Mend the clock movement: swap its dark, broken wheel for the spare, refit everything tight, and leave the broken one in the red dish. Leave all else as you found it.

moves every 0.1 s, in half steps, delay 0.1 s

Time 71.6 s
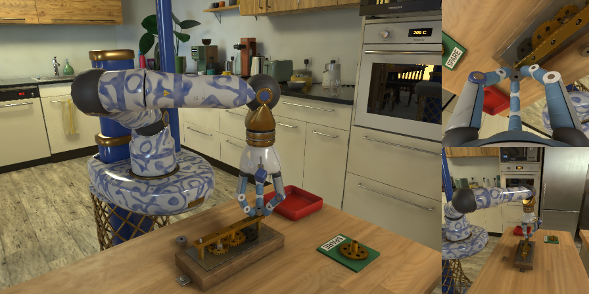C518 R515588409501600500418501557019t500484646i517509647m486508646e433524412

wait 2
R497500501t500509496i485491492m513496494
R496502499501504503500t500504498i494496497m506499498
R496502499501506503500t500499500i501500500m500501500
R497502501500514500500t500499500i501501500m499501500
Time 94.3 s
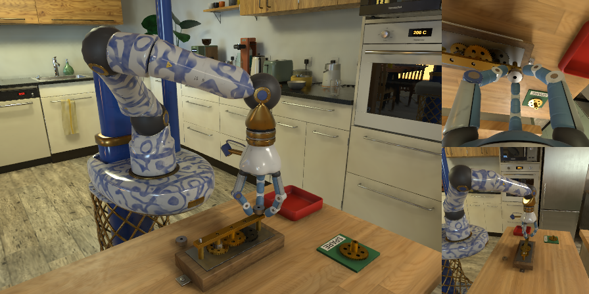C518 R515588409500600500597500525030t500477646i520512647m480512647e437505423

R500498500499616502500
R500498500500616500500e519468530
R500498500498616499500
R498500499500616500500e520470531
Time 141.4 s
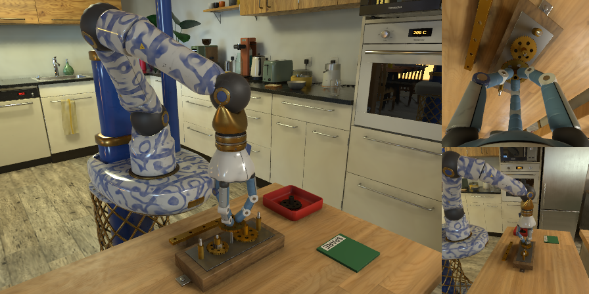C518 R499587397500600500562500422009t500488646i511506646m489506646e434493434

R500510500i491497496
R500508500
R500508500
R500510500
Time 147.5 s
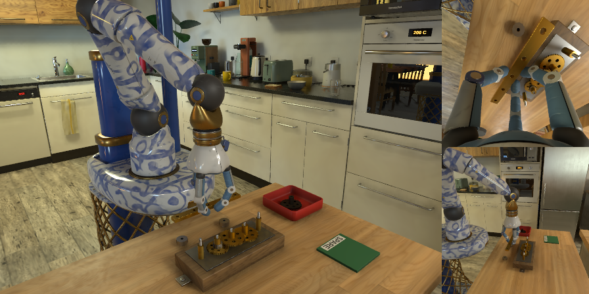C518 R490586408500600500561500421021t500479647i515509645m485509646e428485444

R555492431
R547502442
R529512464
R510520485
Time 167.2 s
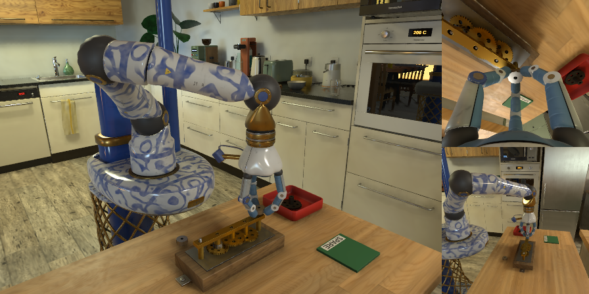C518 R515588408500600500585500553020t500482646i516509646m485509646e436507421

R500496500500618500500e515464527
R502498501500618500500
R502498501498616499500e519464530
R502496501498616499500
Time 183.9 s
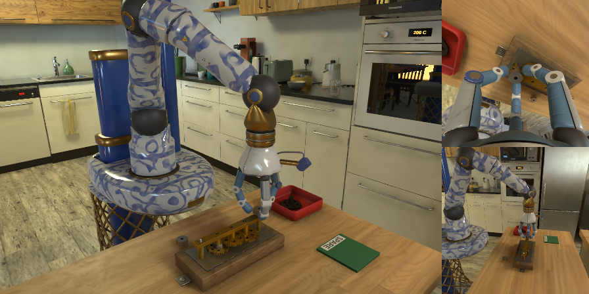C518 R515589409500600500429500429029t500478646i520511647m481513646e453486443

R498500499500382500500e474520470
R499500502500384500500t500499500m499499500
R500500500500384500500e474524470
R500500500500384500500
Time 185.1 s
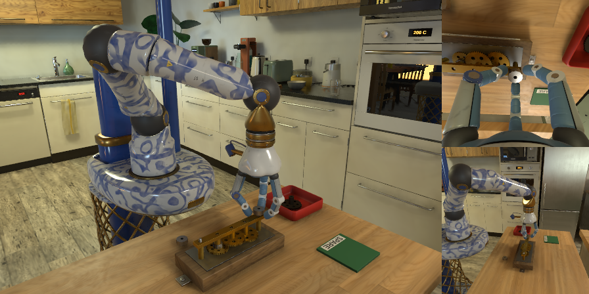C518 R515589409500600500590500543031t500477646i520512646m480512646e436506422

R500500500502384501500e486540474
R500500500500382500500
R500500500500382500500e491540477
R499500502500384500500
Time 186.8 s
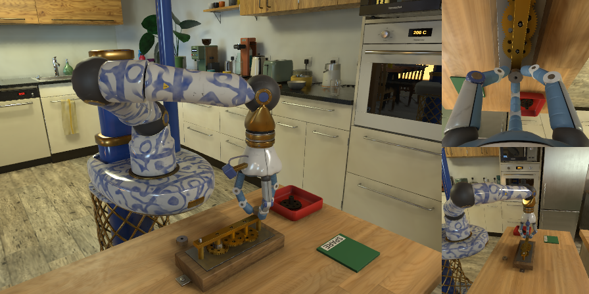C518 R514589408500600500482500598022t500480646i517509647m484510647e433519414

R500500500500612500500t500513494i483492491m515490491
R500498500500616500500e508464520
R500498500499618502500
R500498500500618500500e513462523
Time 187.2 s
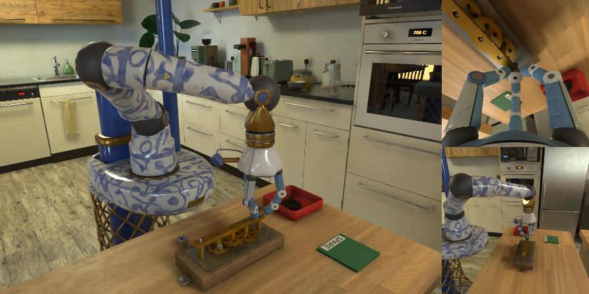C518 R514589409500600500570500571019t500482646i517508646m486509646e436509419

R502498501500618500500i483494492
R500498500500616500500e515464527
R500498500500616500500
R500498500500616500500e519466530
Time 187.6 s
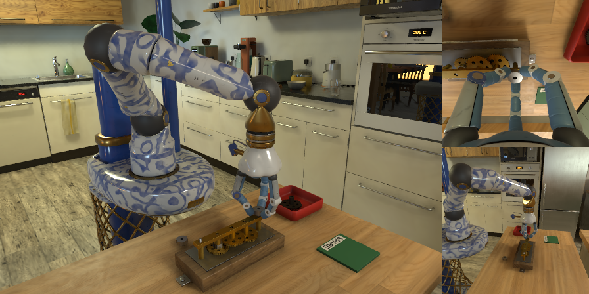C518 R514589409500600500599500490019t500482646i516508646m485509646e439501426

R502498501500616500500
R502498501500616500500e521468529
R500498500499616502500
R500498500499618502500e523472530
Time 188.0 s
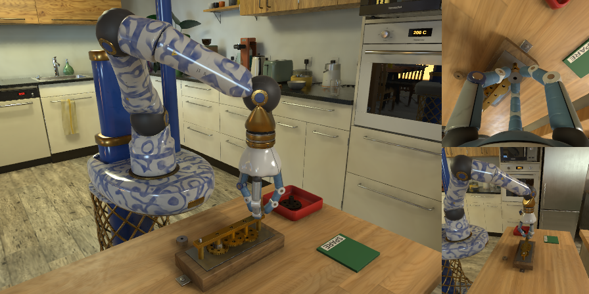C518 R514589409500600500563501423019t500482646i515508646m485509646e442496430

R500498500498616499500
R500496500498616499500
R500496500500616500500e522480527
R502498501500618500500i483495492m514489492
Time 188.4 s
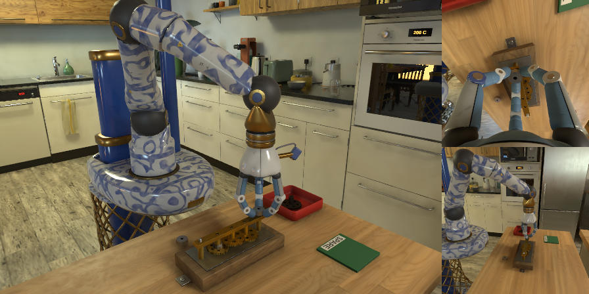C518 R514589409500600500469500405019t500483646i516507646m486511646e449489439

R500498500500618500500
R502498501500618500500i482498492m512485492e521486526
R502498501500618500500m510483492
R500498500499608502500i480500492m508480492
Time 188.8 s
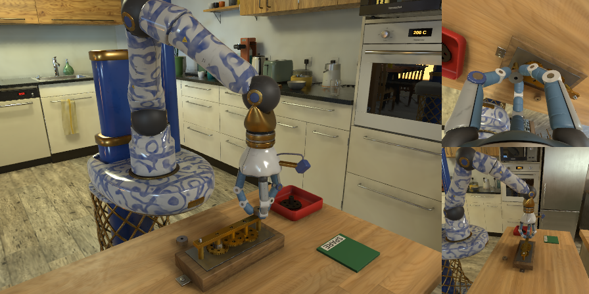C518 R514589409500600501411501454019t500483646i517505646m489515646e453486443

R501498503499566502500i483502493m506477492e509494511
R501496503500524500500i483506493m506475491
R499498502
Ri481507493m507477491
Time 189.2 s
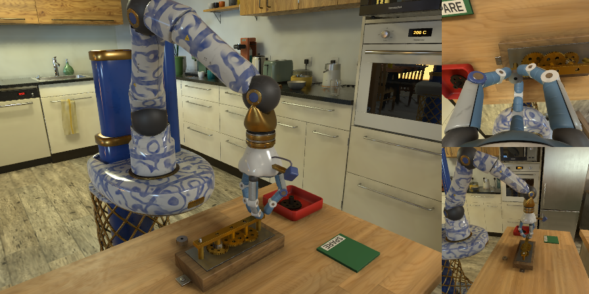C518 R515589408500600501400500493018t500484645i516503645m488514646e455485446

Rt500508497i487502495m509485493
Rt500503499i495501499m503495498
Rt500499500i501500500m500501500
Rt500499500i501501500m499500500
R499496502t500498500i501502500m498500500
R499492502t500498500i501502500m497500500
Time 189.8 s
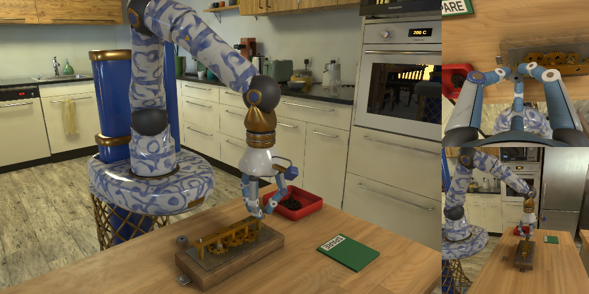C518 R515589409500600501400500493023t500482646i519503646m486516646e455485446

R500488500t500494500i504505500m494502500
R500480500t500488500i510510500m488503500
R497474501500498500500t500488500i510512500m488502500
R487478501500486500500t500491501i506509501m491500501
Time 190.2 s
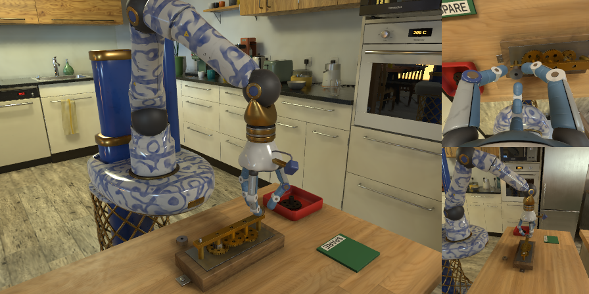C518 R515585409500600500400500493037t500474646i525510646m479517646e455484447

R474486499500468500500
R455496498500444500500m497499500
R439504497500424500500
R426508498500414500500e450490509
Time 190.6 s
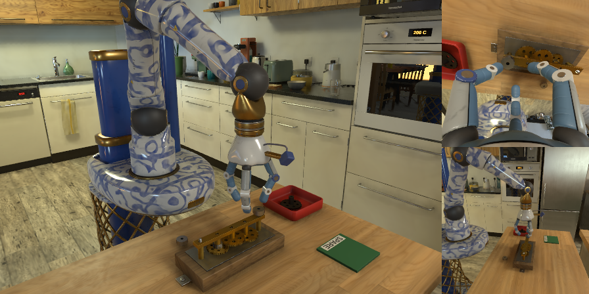C518 R507583408500600500408500462049t500467647i529516647m472517647e450482450

R421508499500410500500e446490512
R418508500500410500500e448492516
R419510498502410501500e451494515
R426510498502410501500e453498512
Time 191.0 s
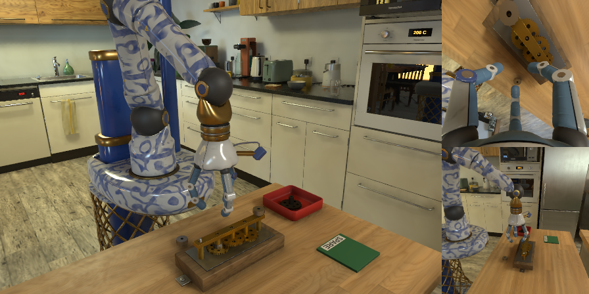C518 R487586408500600500460500408050t500467647i529516647m471516646e437479454

R433512498500410500500e455500506
R440522500499410502500e455506496
R451532501501414503500e455516484
R464546500502420501500e461524469
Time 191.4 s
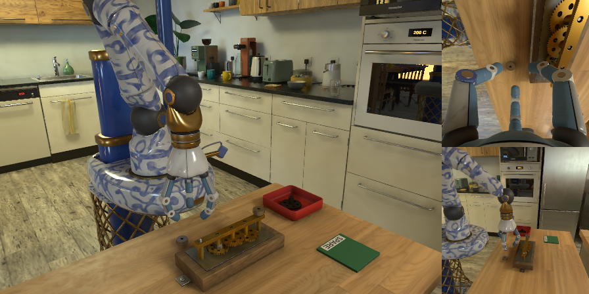C518 R474590408500600500527500404050t500467647i529516647m471516646e426480454

R477552499500430500500e467528460
R488544499500452500500
R497528501500474500500
R499514502499488502500
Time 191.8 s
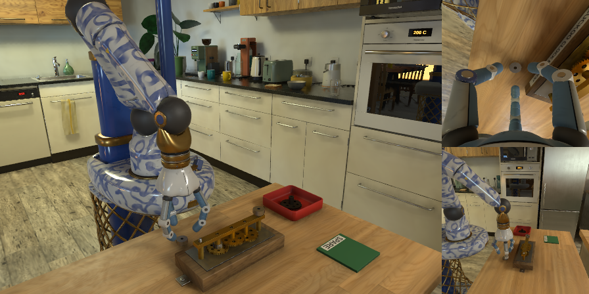C518 R471600407500600500561500421050t500467647i529516647m471516646e421485446

hold
hold
hold
R502512501500502500500t500505500i495497500m504498500
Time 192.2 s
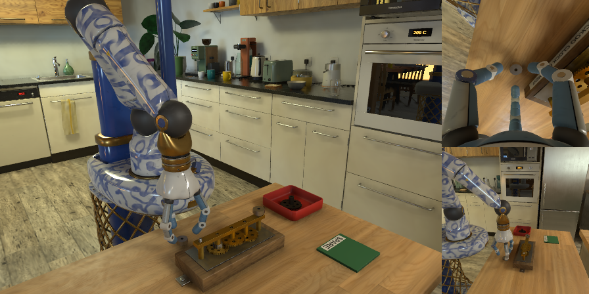C518 R471600408500600500562500422050t500467647i529516647m471516646e421486446

R503524502
R502526501t500505500m504498500
R500522500t500505500i495497500m504498500
R500512500t500505500i495497500m504498500
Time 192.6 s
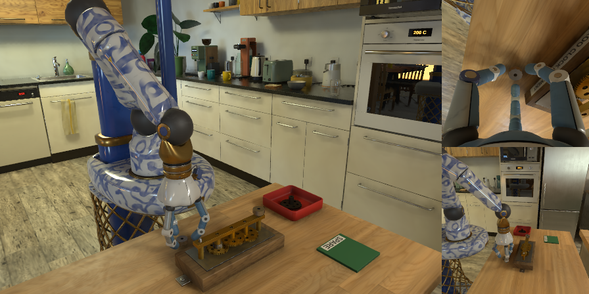C518 R471606408500600500562500421039t500473647i524513647m475514646e423488443

R500504500t500505500m504498500
Rt500505500i495497500m504498500
Rt500505500i495497500m504498500
Rt500505500i495497500m504498500
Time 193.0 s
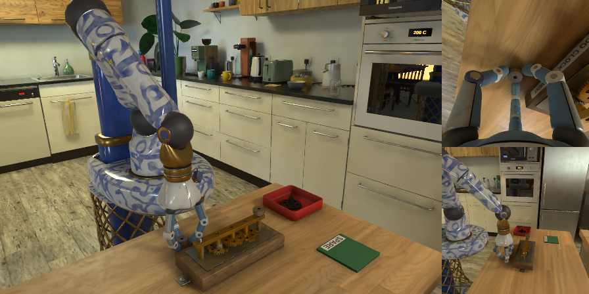C518 R471606408500600500562500421028t500479647i519511647m479512646e423488442

Rt500505500i495497500m504497500
Rt500501500i499500500m504497500
Ri500500499m502499500
Rt500505498i494496497m504498498
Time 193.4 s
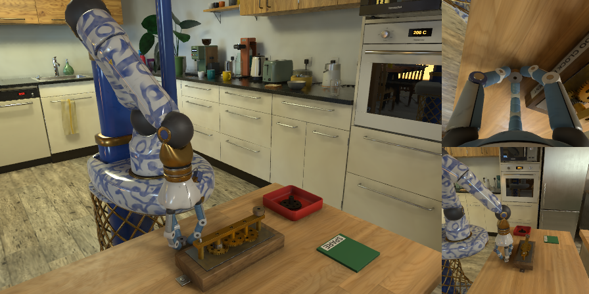C518 R471606408500600500562500421022t500481647i516510648m483510647e423488442

Rt500507497i492495496m505497497
hold
R500494500
R500488500
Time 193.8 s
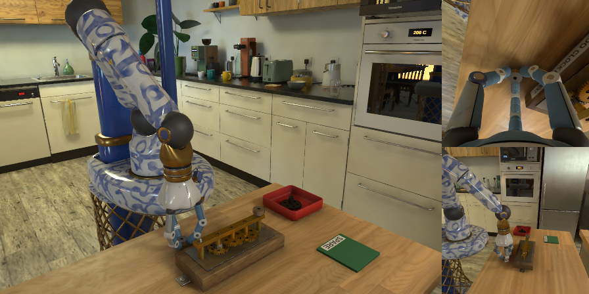C518 R471606408500600500562500421021t500483647i515509647m483510646e423488442

R500482500t500505498i494495497m506497497
R500478500502498501500
R500474500501480498500
R498472499501456498500e473502508
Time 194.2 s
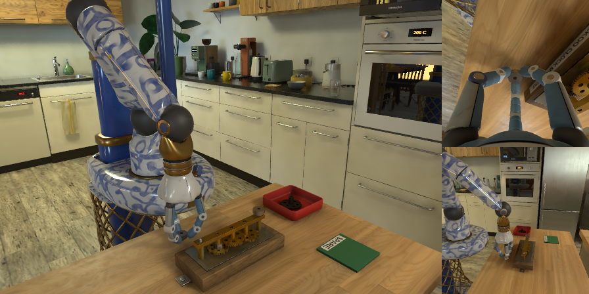C518 R471601408500600500567500425020t500483647i515509647m483510646e421486445

R501464498500432500500e466510504
R503458495500414500500t500506497i492495496m506496497e463514501
R505458493500404500500t500507497i491494496m507496497e460518495
R505458489500402500500m507495497e461526486
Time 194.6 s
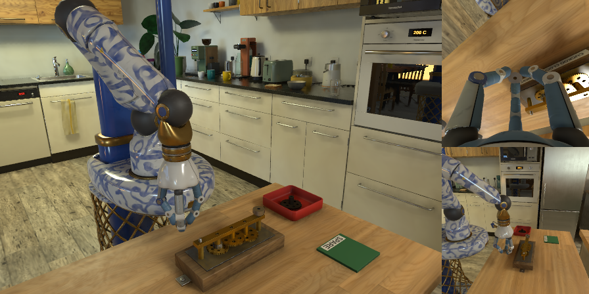C518 R472594407500600500595500468020t500483647i515509647m483510646e415488446

R508462484502402501500e464532478
R511468481502402501500e471536471
R513474477500402500500m508496496e476540467
R512480475500400500500e482542463
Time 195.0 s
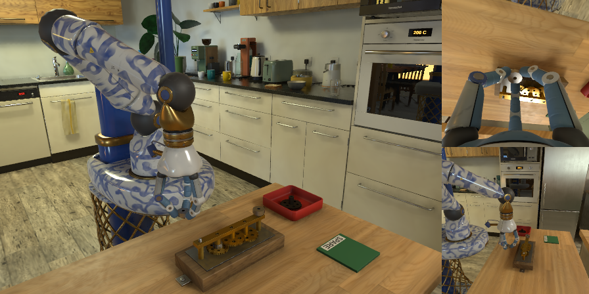C518 R474585403500600500591500542020t500483646i515509647m483510646e408494442

R515486471500400500500e489546459
R518490466500402500500e496548456
R520494463500402500500e504548455
R523498460500402500500e512548455
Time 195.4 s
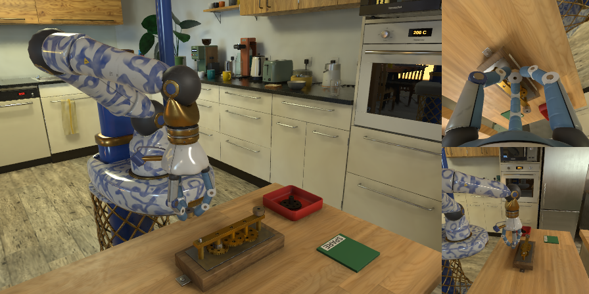C518 R478582395500600500528500596020t500483646i515509647m483510646e405507430

R525500456500402500500e518548456
R523500455498402499500e520546460
R519504465498408499500e514540469
R512510475498418499500e512536475
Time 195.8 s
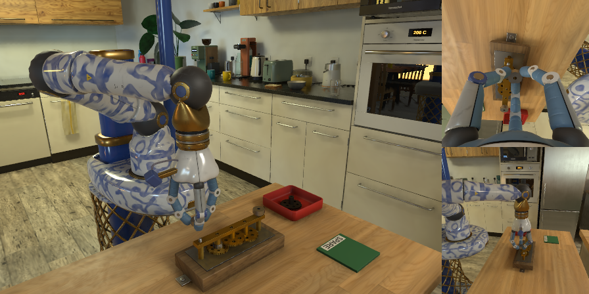C518 R483582387500600500464500593020t500483646i515509647m483510646e409515423

R507516486500442500500
R503516495500468500500
R500510500498486499500
Rt500505498i494496497m505497498
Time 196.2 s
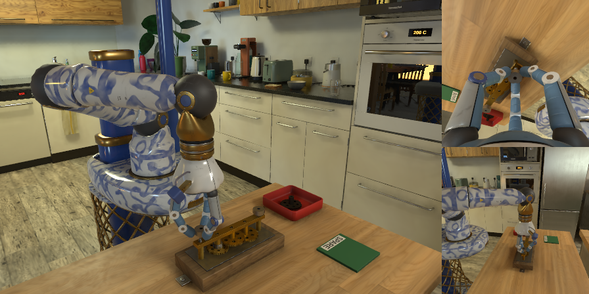C518 R484586384500600500432500573020t500483646i515509647m483510646e410521419

hold
hold
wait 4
R498500499
hold
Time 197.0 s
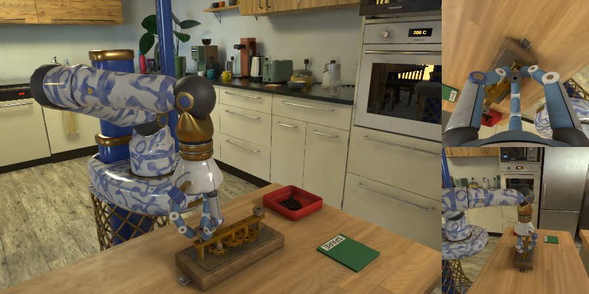C518 R484586384500600500432500573020t500483647i515509647m483510646e410522419

R498502499
R498504499
R500506500
R500508500
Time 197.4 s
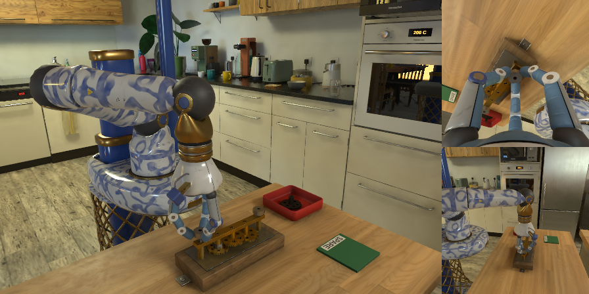C518 R484586384500600500432500573020t500483647i515509647m483510646e410522419

R500508500
hold
R500500500t500506498i493495497m506496498
Rt500507497i492494496m507496497
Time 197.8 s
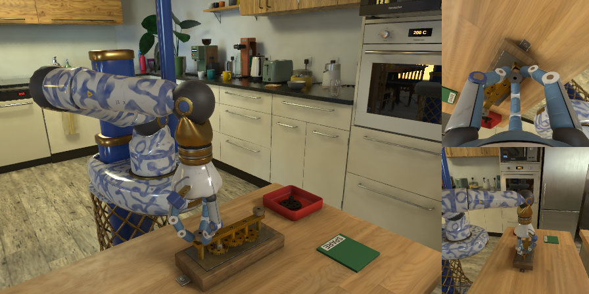C518 R484588384500600500432500573020t500483647i515509647m483510646e410522419

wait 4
R501500503500508500500t500506498i493495497m506496498
R501500503500550500500
R501500503500594500500i492495496m506496497e507472512
R501500503500614500500t500508497i490495496m506495497
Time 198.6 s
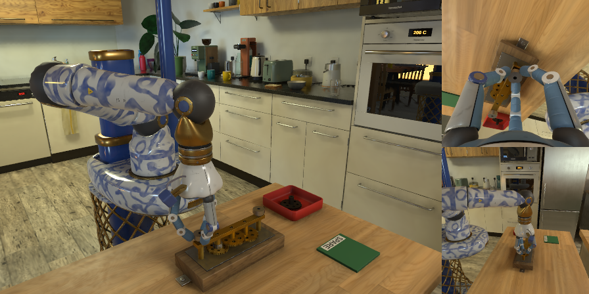C518 R484588384500600500453500588020t500482647i516508647m484510646e410520420

R501500503500618500500t500509496i489495495m507494496e510466514
R501500503500616500500
R502500501500616500500i489495495
R503498502500618500500e518464517
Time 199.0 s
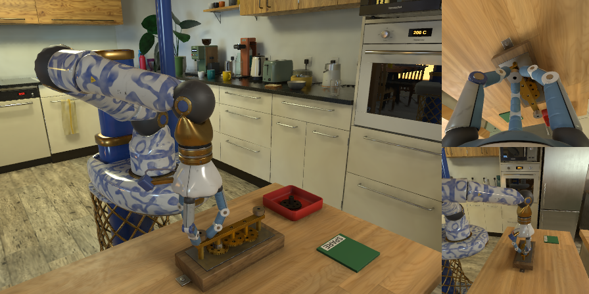C518 R483588385500600500539500592020t500482647i515508647m484510646e412513423

R503498502500618500500
R502500501500616500500
R504500501500616500500e524468519
R503498499499616497500
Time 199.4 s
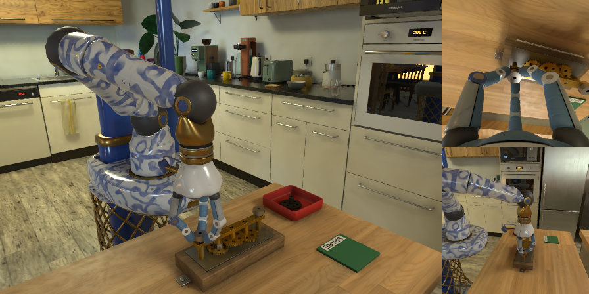C518 R484588385500600500596500527020t500482647i515508647m483509646e417504427

R503498499499616497500e525470520
R503498499500618500500
R504500498500618500500e532472517
R504498498500618500500
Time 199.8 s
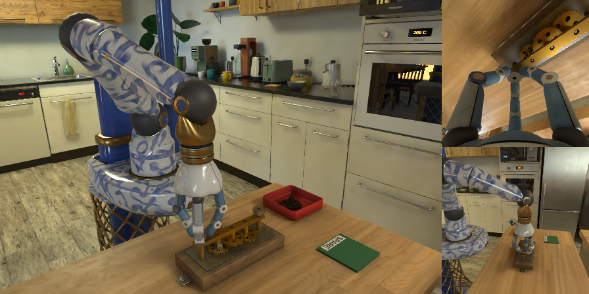C518 R484588385500600500581500441020t500482647i514508647m483509646e423497432

R501498498501616498500
R501498498500616500500e529478518
R501498498500616500500
R501498498498616499500
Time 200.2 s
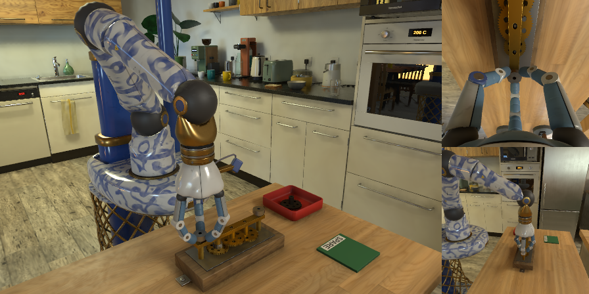C518 R484588384500600500505500400020t500482647i514508647m482509646e430492435

R501498498498616499500e529484518
R501498498500618500500
R498498499500618500500i492494495m510494495
R500498500500616500500e524488514
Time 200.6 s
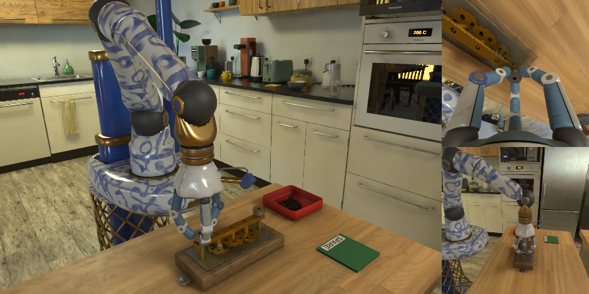C518 R484588384500600500425500433020t500483647i514509647m482510646e437488439

R500498500500616500500
R498498499500618500500
R499498502500608500500
R499498502500566500500
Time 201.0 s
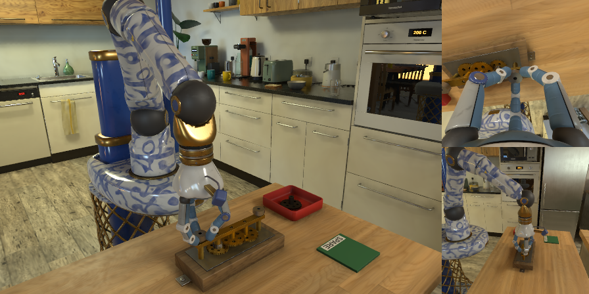C518 R484588384500600500401500516020t500483647i515509647m483510646e443486442

R500498500500522500500
hold
R502498501500500500500
hold
Rt500506497i492495496m506494497
R500498500500498500500t500502499i497498499m502498499
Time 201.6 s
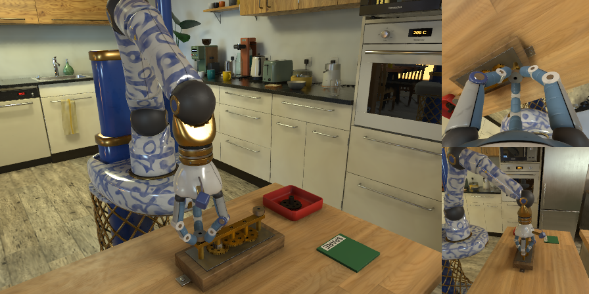C518 R484588384500600500406500535020t500483647i515509647m483511646e445485444

Rt500499500i501500500m499500500
R502498501500498500500t500499500i501501500m499501500
R502500504500488500500t500498500i502501500m498501500e493502495
R502500504500448500500t500497500m498501500
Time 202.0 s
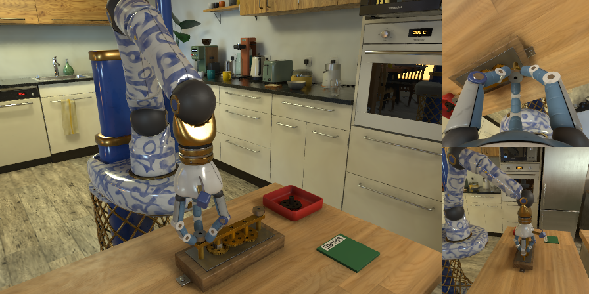C518 R484588384500600500405500532024t500482647i517510647m482512646e445485444

R500500500500406500500t500496500i502501499m497501500
R500500500500388500500i502501499m499500500e474510485
R500500500500384500500t500498500i503501500
R497500501500384500500t500498500i502501500
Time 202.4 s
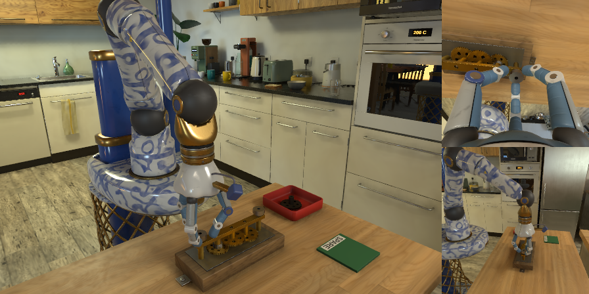C518 R484588384500600500407500464029t500478647i519511647m480512646e441486442

R500500500500384500500t500499500e470514484
R500500500500384500500
R498500499500384500500e467518480
R500500500502384501500
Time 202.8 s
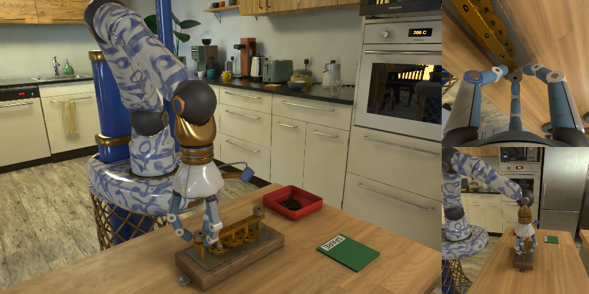C518 R484588385500600500470500405031t500477647i521512647m480512646e435489438

R500500500502384501500e469524479
R500502500500384500500
R499500502500384500500
R500500500500384500500e467528477
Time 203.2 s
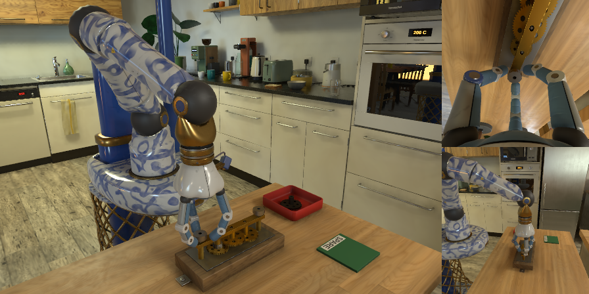C518 R484588385500600500564500423031t500477647i521512647m480512646e426495433

R500500500500384500500
R498500499502384501500
R502500501502384501500e473538476
R500502500501384498500
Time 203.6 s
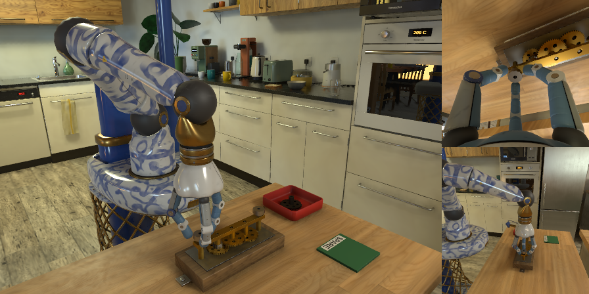C518 R484588385500600500600500501031t500477647i521512647m480512646e419502428

R498502499501384498500
R502500501500384500500e479536481
R502500501500384500500
R499500502500384500500e481538482
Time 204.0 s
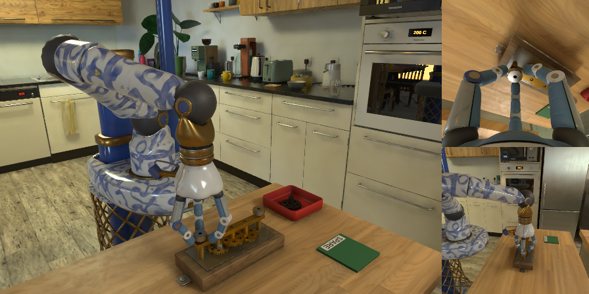C518 R484588384500600500562500579031t500477647i521512647m480512646e414510424

R499500502500384500500
R500500500500384500500
R500500500500384500500e489536485
R500500500500384500500
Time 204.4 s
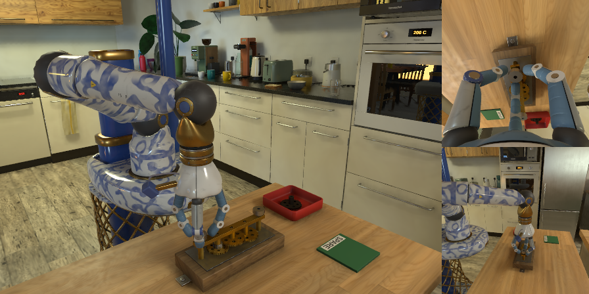C518 R484588385500600500478500598031t500477647i521512647m480512646e411518420

R500500500500392500500e492532487
R502500501500432500500
hold
R500500500
